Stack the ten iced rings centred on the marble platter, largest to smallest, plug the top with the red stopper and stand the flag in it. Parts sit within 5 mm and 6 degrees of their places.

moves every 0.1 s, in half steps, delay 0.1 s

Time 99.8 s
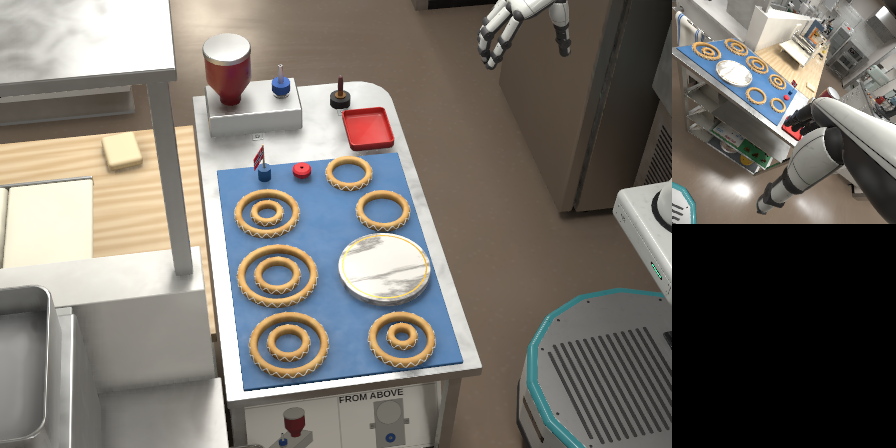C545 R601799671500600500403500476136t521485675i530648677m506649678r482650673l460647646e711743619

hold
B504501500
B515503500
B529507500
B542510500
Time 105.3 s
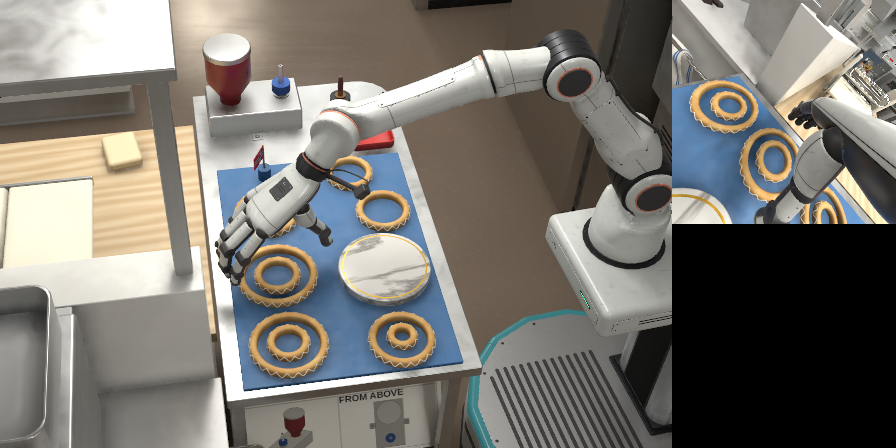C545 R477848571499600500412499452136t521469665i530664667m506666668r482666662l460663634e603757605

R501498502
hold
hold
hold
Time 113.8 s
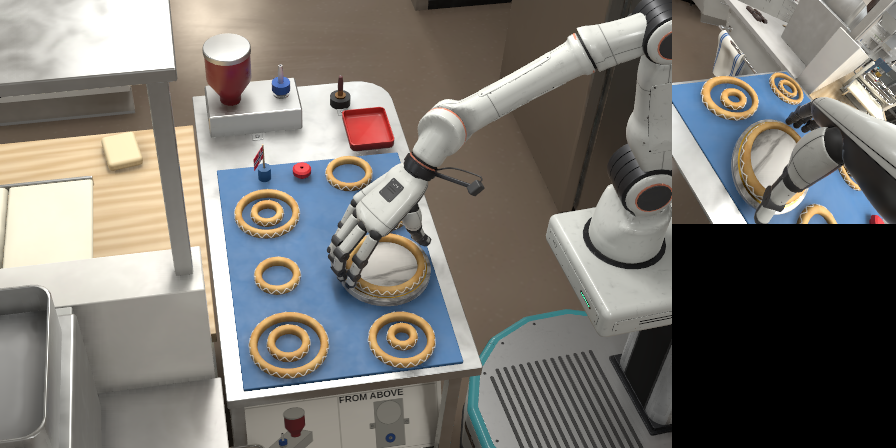C545 R527852576499600499417499444136t521472669i529661670m506660672r482659667l461654641e644741610

Ri500499500
Rt500500498i500497501
hold
hold
hold
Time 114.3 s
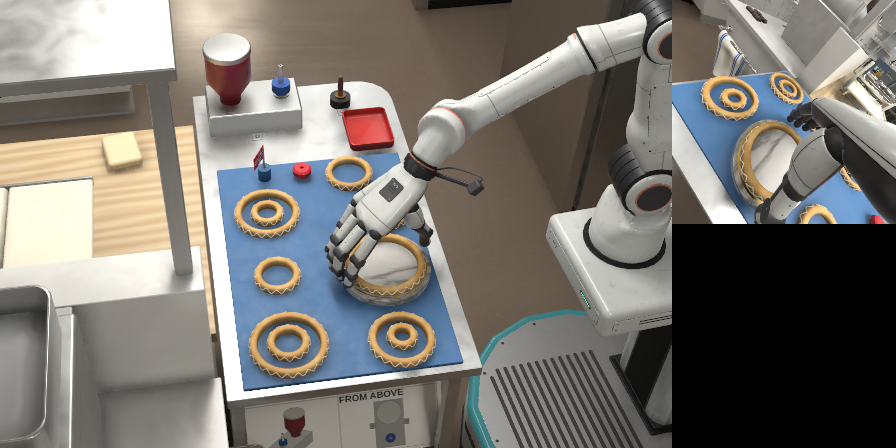C545 R527852576499600499417499444136t521473668i530660670m506660672r482661666l460657639e643741610

R499482498t500502502i500498502m500497502r500497502l500496503
R493466492500502500500t500504503i500495503m500495503r500495503
R475464477501510502500t500505503i500495503
R462476462500520500500t500503501i500497501m500499500
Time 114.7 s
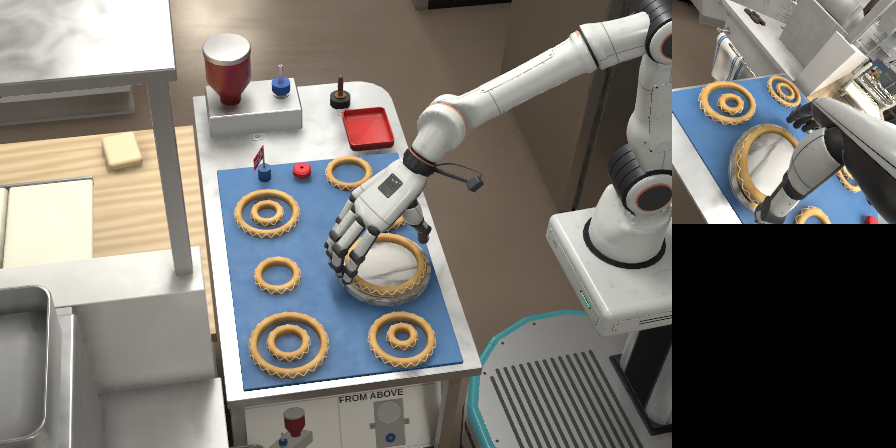C545 R525846574499600499415499447136t521476671i530656673m506656674r482657669l460653642e644741610

R456488456500526500500t500508502i500496501m500498500
R457492458501530502500t500499499i501500500m500499500
R461492460499530503500t500503501i500498501m500498501
R464492461499530503500t500507502i500496502m500497501
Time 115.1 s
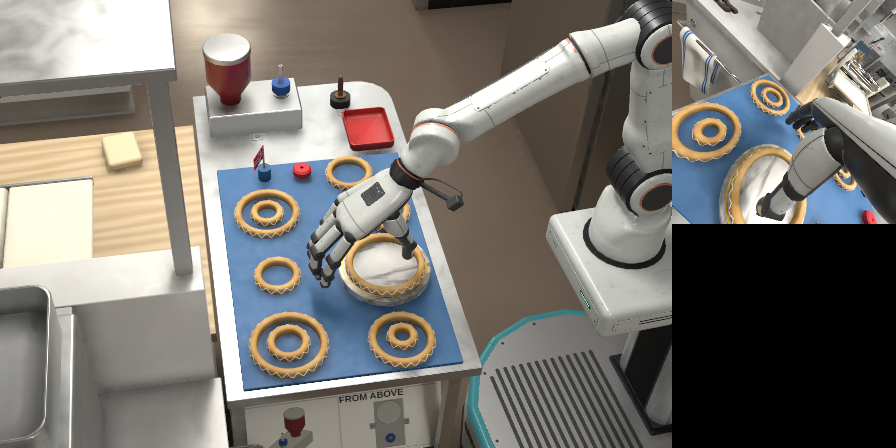C545 R515845564500600500406500467136t521480671i530654673m506654674r482656669l460653642e637742607

R465494463499532503500t500511503i499494502m500497501
R464498461499532503500
R464498461501534502500t500491498i500505498m500503499
R465498463501534502500m500503500
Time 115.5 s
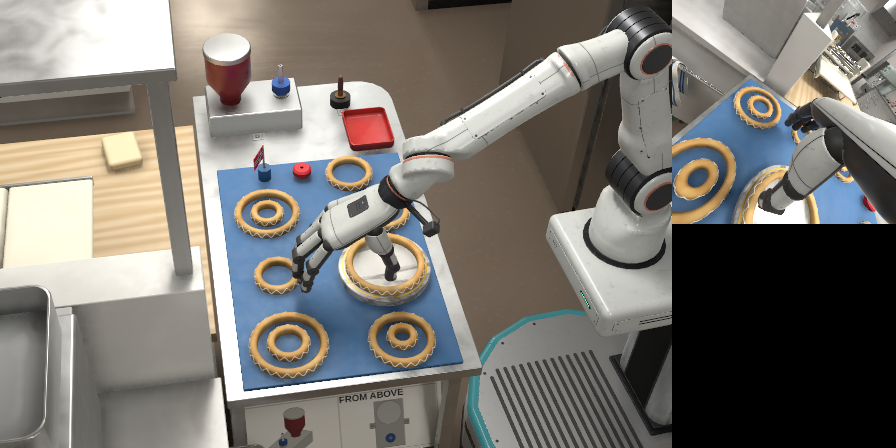C545 R507844556500600499400500492136t522488674i529650675m506652675r482656669l460653642e629745601

R463498464502534503500m500503500
R463500464501534502500i500501500
R463502464501534502500
R463502464501534502500
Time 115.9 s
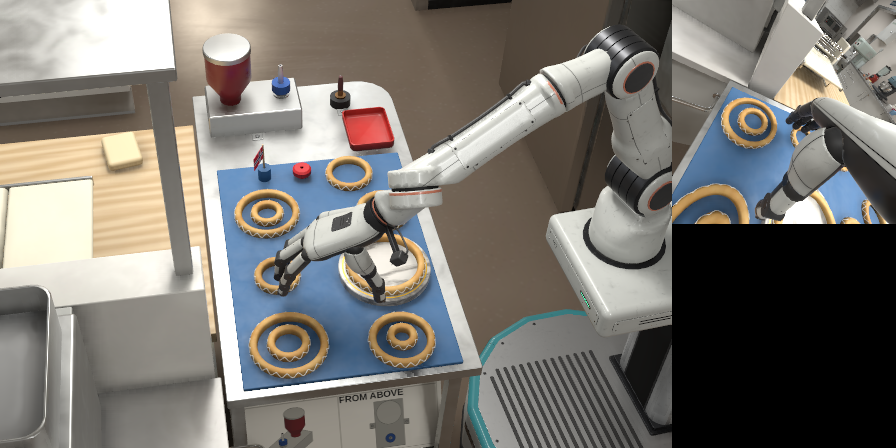C545 R499844548500600500402500519136t522478672i530655673m506655675r482656669l460653642e620750593

R461502460501532502500
R457504458501532502500
R453506455501532502500
R451510455501530502500
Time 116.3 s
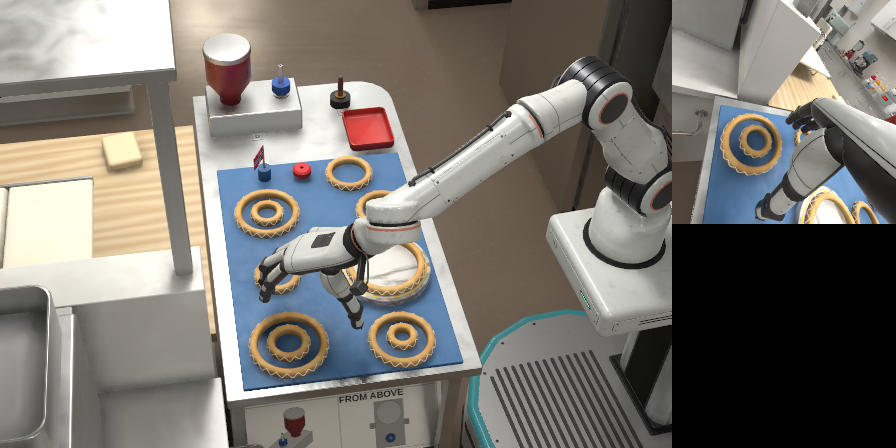C545 R489845538499600500410499544136t522478672i530654674m506655675r482656669l460653642e608760582

R456516456501522502500
R466520464
R478516478
R490506494
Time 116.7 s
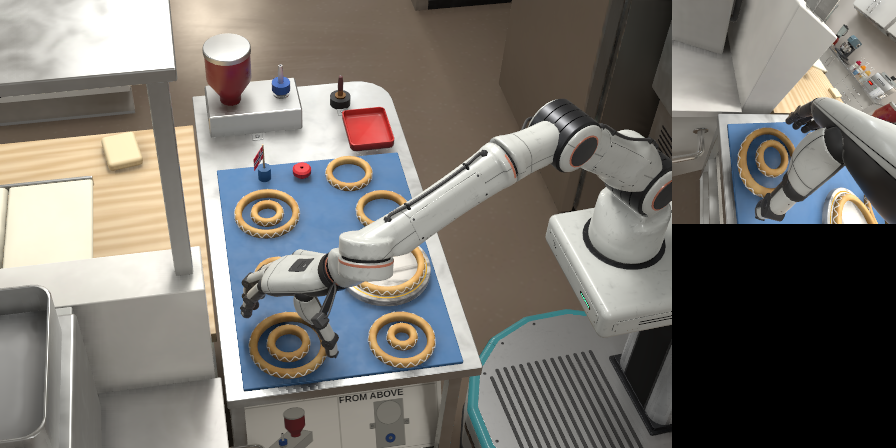C545 R481849530499600501415499552136t522478672i530654674m506655675r482656669l460653642e598772574

hold
R502496503498500501500
Rm500499500l500498501
R502510503t500505503i500496503m500494503r500496503l500491505
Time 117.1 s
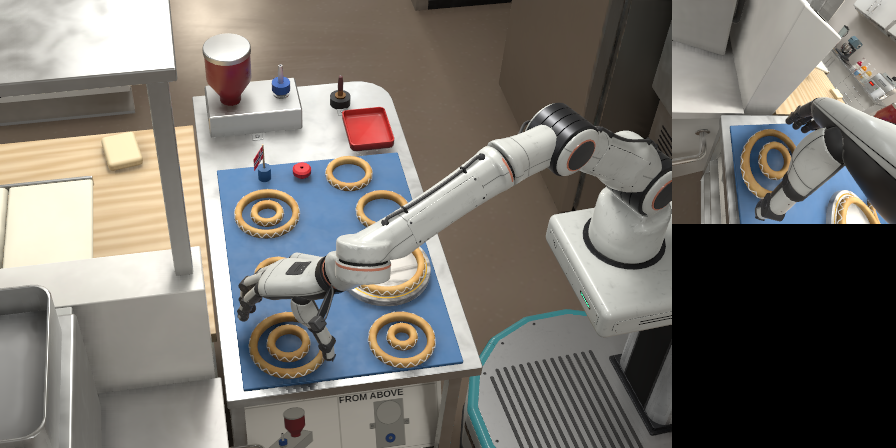C545 R481849530499600501415499552136t522478672i530654674m506655675r482656669l460652643e598772574

R505526504l500493505
R505534504t500506503i500493503m500495502r500495503l500496502
R504526502t500506502i500492502m500495500r500494501
R502514503t500505502i500494501m500495500r500494501l500501500
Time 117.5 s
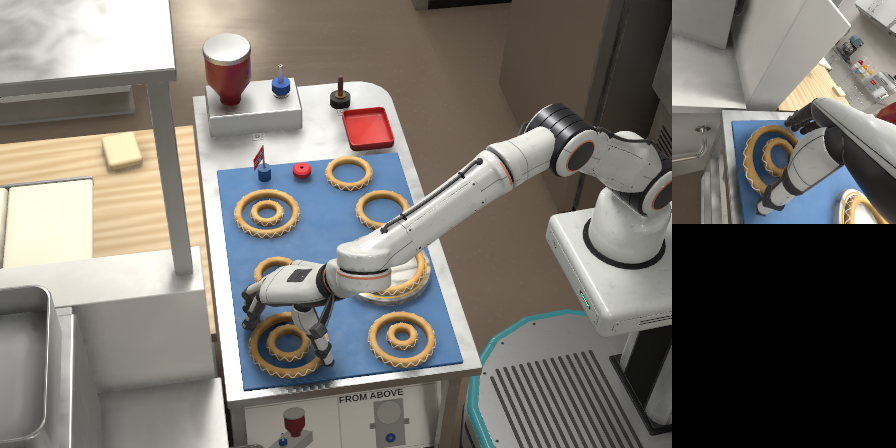C545 R481855530499600501415499552136t521484675i529644678m506648677r482650672l460645646e598773573

Rt500504501i500502499m500494500
R504502502t500499500m500494501r500494500
Rm500494501l500498501
Rm500494500r500495500l500497502
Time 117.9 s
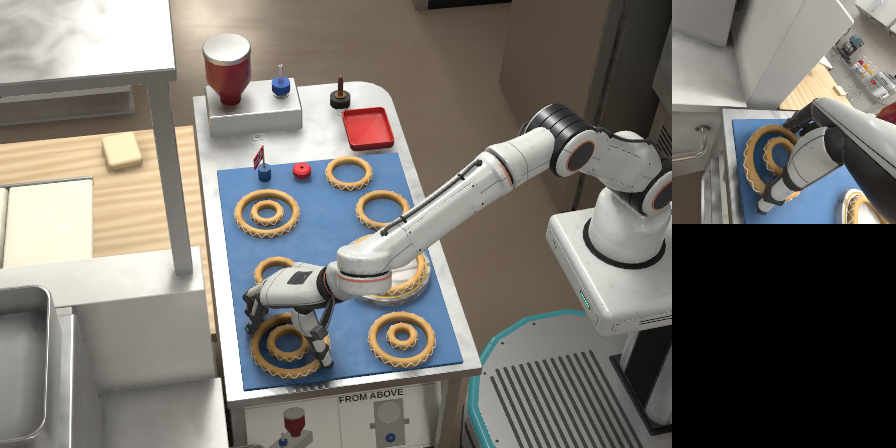C545 R481856530499600501415498552136t522484675i529642679m506641678r483642673l460645647e598773574

Rt500510503i500502500m500499500r500497500l500494503
Rt500518504i500499500m500499500
Rt500526506i500494502m500497501
Rt500522505m500493501
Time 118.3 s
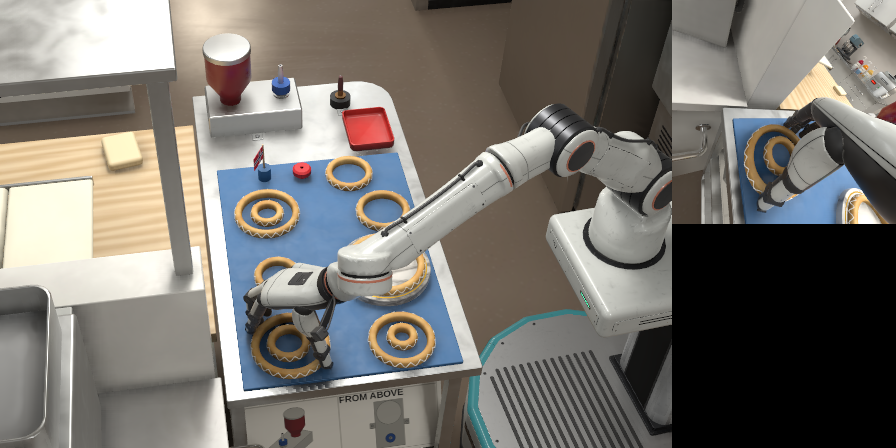C545 R482856530499600501415499552133t522489677i529644678m506644678r483640673l461636651e598773573

Ri500490503m500490501r500499500l499502499
Rt500518503
hold
hold
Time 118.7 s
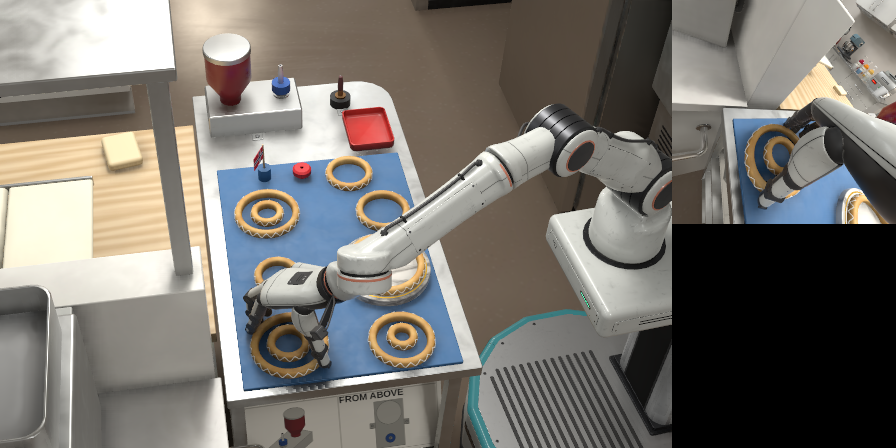C545 R482856530499600501415499552131t522490677i529643679m506642678r483639672l461635652e598773574

hold
R502498503
R503480505
R508460509
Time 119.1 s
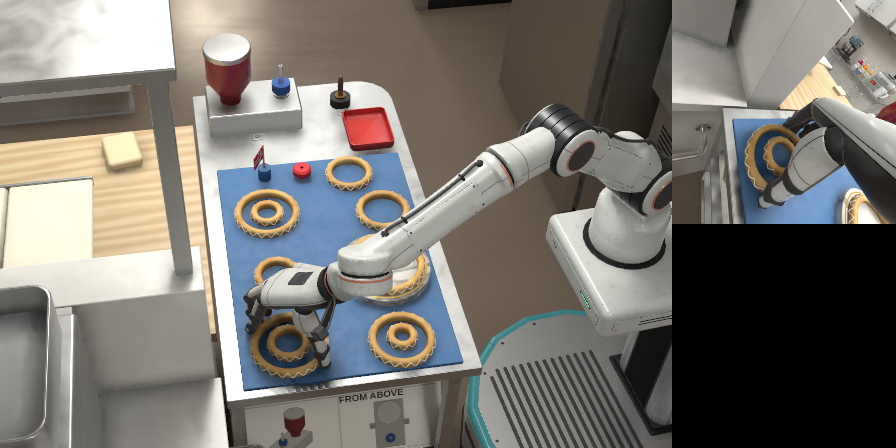C545 R482855531499600501415499552131t522490677i530643679m506642678r483639673l461635652e598772574

R526446529498498501500
R547448549500496500500
R563454565499492498500
R573464571499492498500
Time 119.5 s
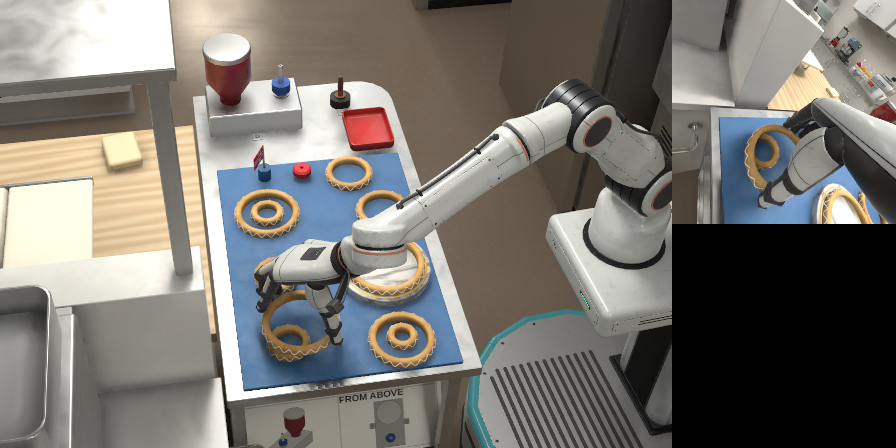C545 R490845540498600500413499549131t522490677i530643679m506642678r483639673l461635652e608759582

R578472580502492499500
R578480580502490499500
R580486579501490497500
R581490580501490497500
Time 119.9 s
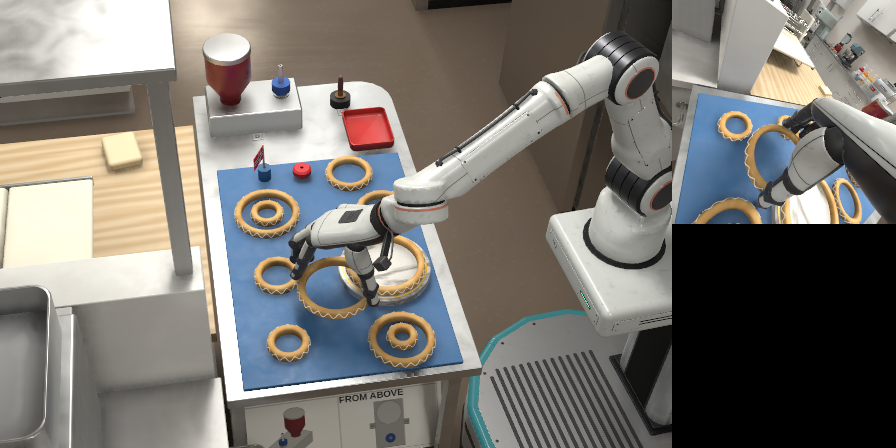C545 R509840559498600500409498542131t522490677i530643679m506642678r483639673l461635652e627746596

R579498581501492497500
R577506578501494497500
R565518564501494497500
R548528546
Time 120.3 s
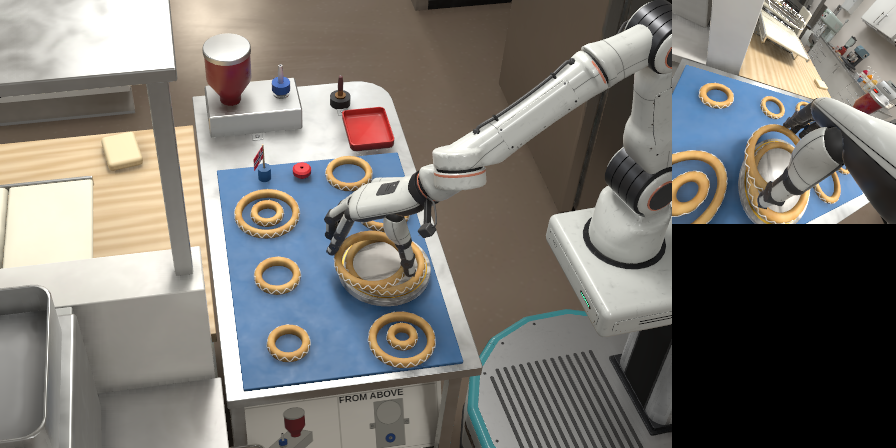C545 R524843574498600500407498536131t522490677i530643679m506642678r483639673l461635652e644741607

R526532524
R510526510
R502512503
hold
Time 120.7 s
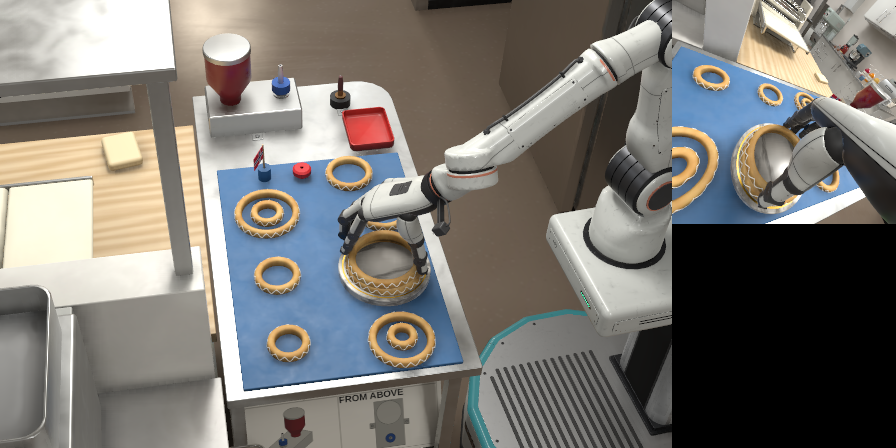C545 R526848576498600500407499537131t522490677i530643679m506642678r483639673l461635652e645741608

hold
Rt499517503i500490502
hold
Rt500508502i500495501m500496500l500502499
Rt501500500i500501500m500500501l500500501
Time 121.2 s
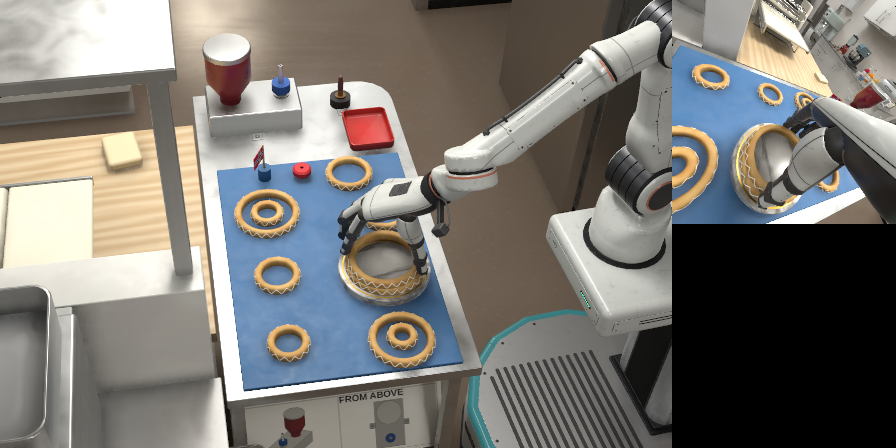C545 R526848576499600500407499537132t521489676i530642679m506642678r483639673l461635652e645741607

Rt500499500m500501500r500501500l500501500
R501500502t500499500i500502500m500502500r500502500l500502499
Rt500499500i500502499m500502500r500503500l500503499
Rt500499500i500503499m500503500r500504500l500502499
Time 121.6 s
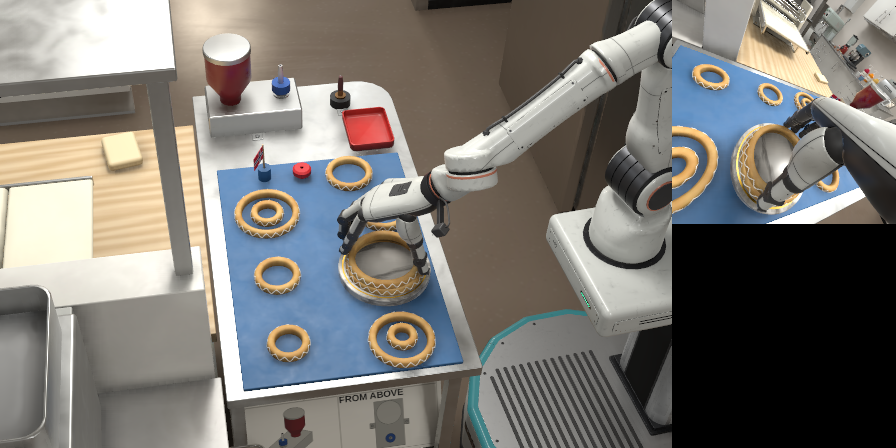C545 R526848576499600500407499537136t522486676i530644678m506645678r483641673l461637651e645741607

Rt500492496i500511494m500509497r500512498l499509496
Rt500490495i500515492m500509497r500514497l501507496
Rt500493496i500510494l499514492
Rt500499499i500502499
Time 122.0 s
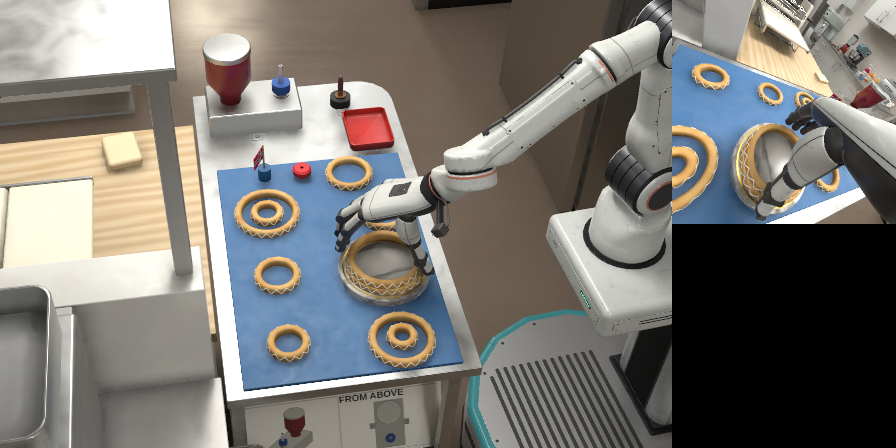C545 R526848576499600500407499537136t522477671i530657671m506654675r483655670l462645647e645741607

Rt500501501i500497502l498510494
Rt500501501l499507495
Rl499505497
Rl499503498
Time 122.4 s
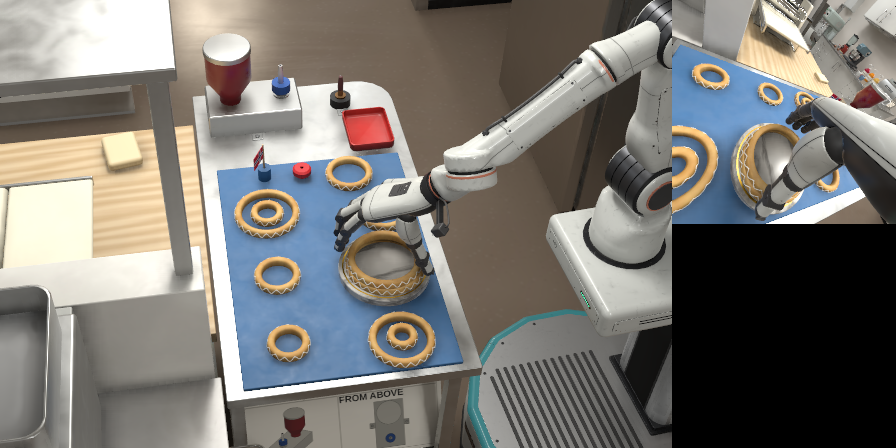C545 R526848576499600500407499537136t522479673i529654673m506654675r483656670l461651644e645741607

Rt500500499l499504498
Rl500501499
hold
Rl500501499
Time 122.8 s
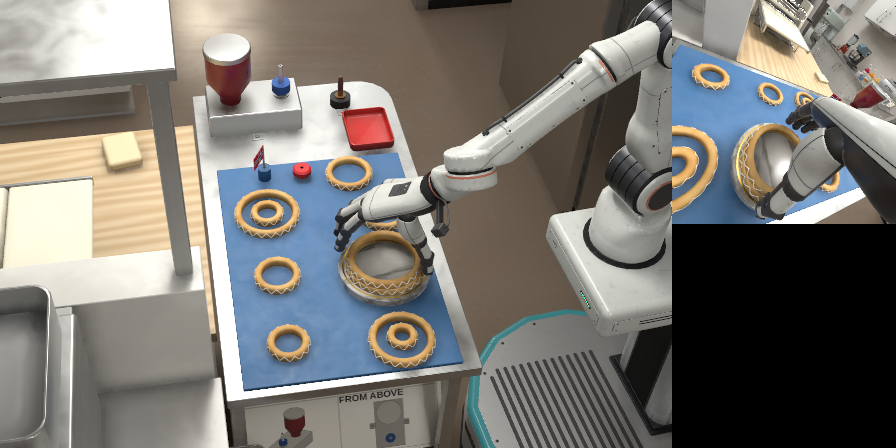C545 R526848576499600500407499537136t522479672i529654673m506654675r483656670l461650644e645741607

hold
Rl499505497
hold
R499490503t500504502i500497502m500496502r500495502l499498501
R498474504
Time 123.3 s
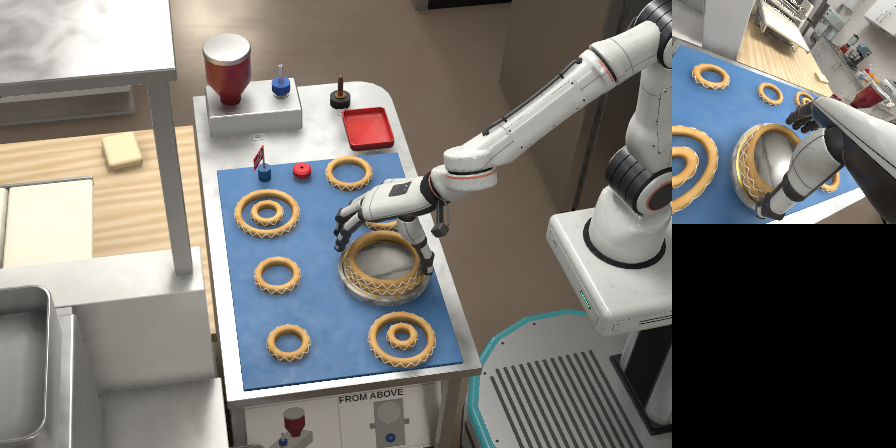C545 R526847576499600500407499537136t522480672i529654674m506654676r483655670l460652643e645741607

R485466511500498500500i500496503r500496502
R466470524500492500500t500502500i500499500m500499500
R444480539500486500500t500499500i500498501
R432486551500482500500t500501500i500498500m500499500
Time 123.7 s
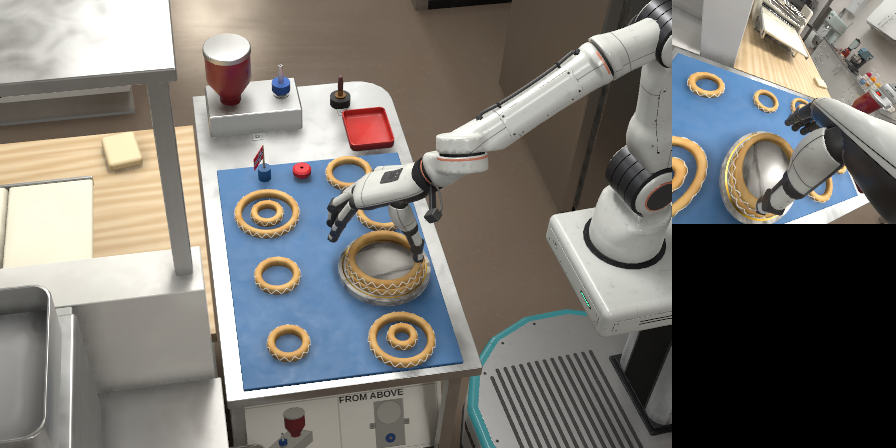C545 R519841581499600500405499531136t522483674i529650676m506650677r483651672l460648645e643741608

R427490554501478502500t500507502i500495502m500497501
R427494554499474503500t500515503i500492502m500495501
R427496554499474503500t500512503i500494502
R429498553499474503500t499498501i500499501m500497500r500495501l501495503
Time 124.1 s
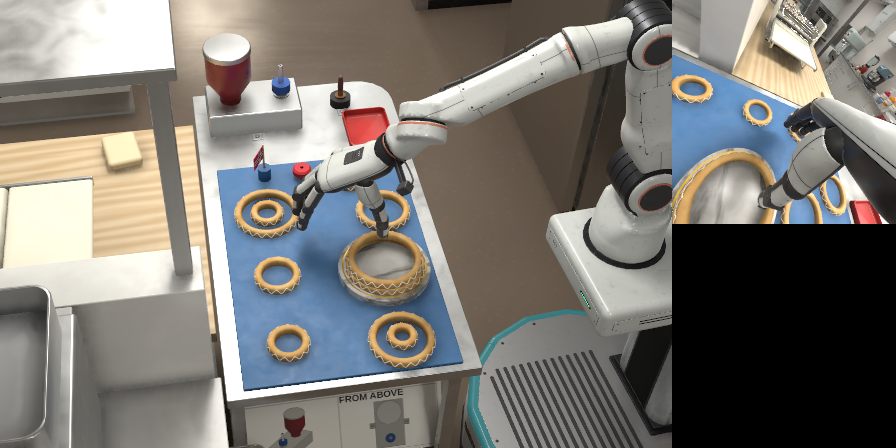C545 R501840593500600500400500510127t522496677i529643678m506646678r483651672l460648645e633743608

R429500553500474504500t500488498i500507498m500504499r499500500l500500501
R430504552500474504500r500501500
R430506552499474503500
R429510553499476503500
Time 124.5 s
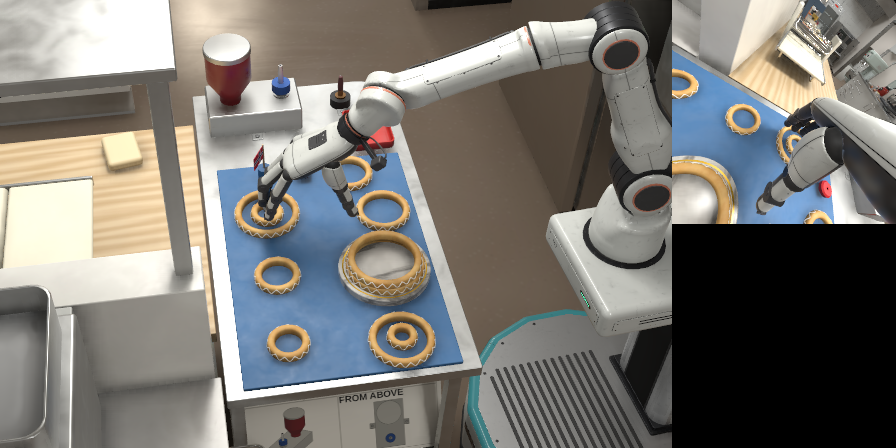C545 R487841602500600500400500491136t522483675i529649676m506649677r482651672l460647646e618748611

R429516553499478503500
R429522550499482503500
R440526544499488503500
R461530529
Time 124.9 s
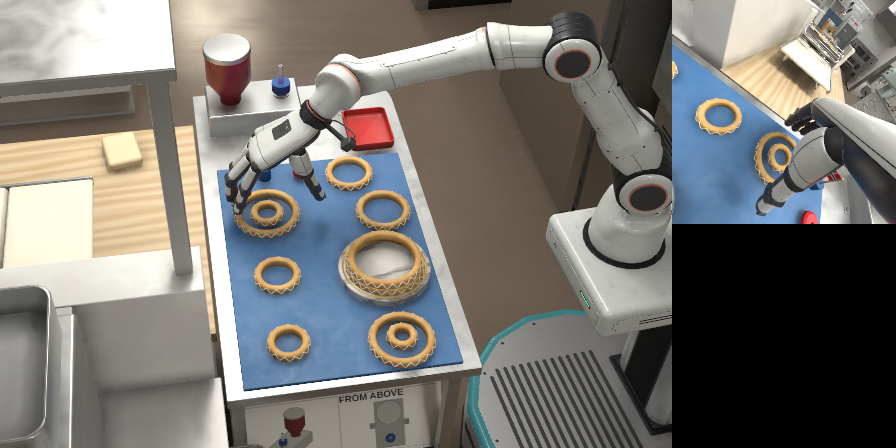C545 R470847613500600500403500477136t522483675i529650676m506650677r483651672l460646646e603757616

R480524514
R493512504499500503500
hold
hold
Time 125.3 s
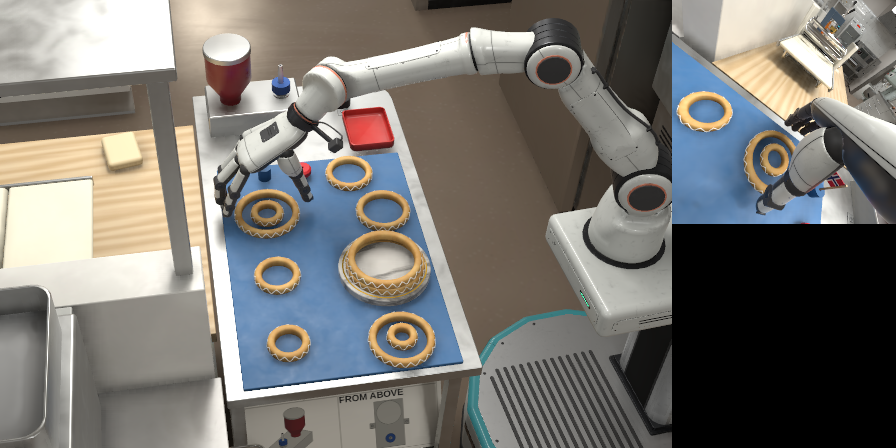C545 R468849614499600500403499476136t522483675i529650676m506650677r483651672l460646646e599760617

hold
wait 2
R503498498
hold
hold
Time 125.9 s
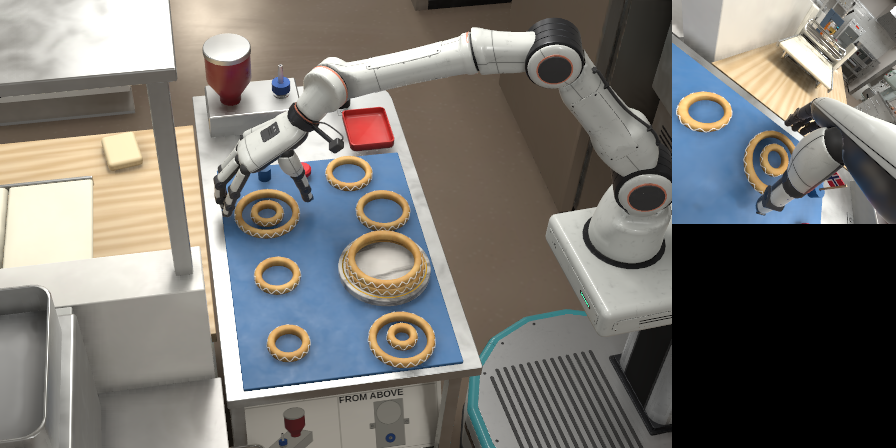C545 R468849614499600500403499476136t522483675i529650676m506650677r483651672l460646646e600760617

hold
R501514502t500504502i500497502m500497501r500495500l500496502
R499530503
R502534503m500497501r500495500l500495502
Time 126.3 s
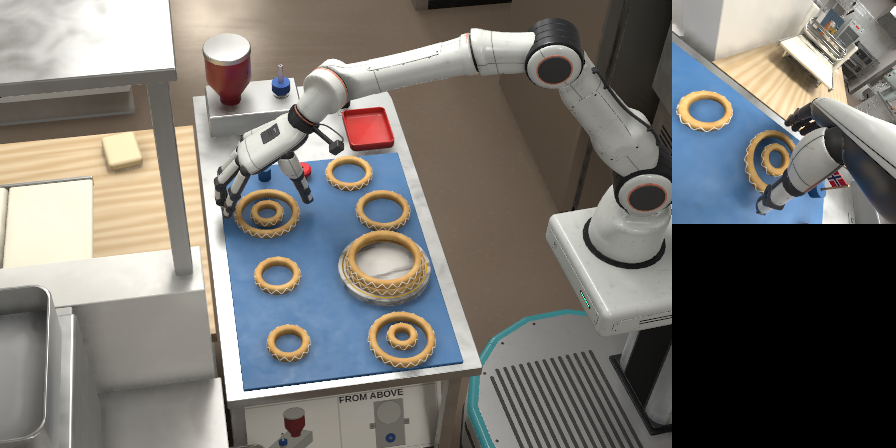C545 R468853614499600500403499476136t522485676i529647677m506647678r483647672l461641649e599760617

R502522503t500506501i500498501m500494500r500494500l500495502
R503510501t500506501i500493501m500495500r500494500l500494503
Rm500495500r500494500l499494503
Rm500495500r500494500l499495502
